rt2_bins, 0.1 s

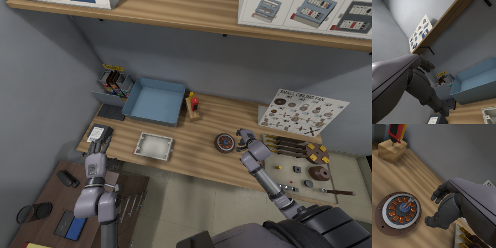R 335 -415 150, 4 -5 -100, 93 -37 6, 44, tips 15 17 124, 23 76 125, 5 76 125, -11 41 66, -27 38 59. L 448 280 328, 70 -13 -71, -70 12 -71, 96, tips 15 12 123, 26 -105 124, 5 -106 125, -16 -106 122, -40 -102 103. Base. Head -18 66. Camera 217 -18 915, 39 -13 -91, -31 -95 0

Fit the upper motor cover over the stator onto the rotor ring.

0 119 113 126 125 125 119 139 128 128 128 128 128 128 128 128 128 128 128 128 128 128 128 128 128 128 128 128 128 0 128 128 128 128 128 128 128 128 128 128 128 128 128 128 128 128 128 128 128 128
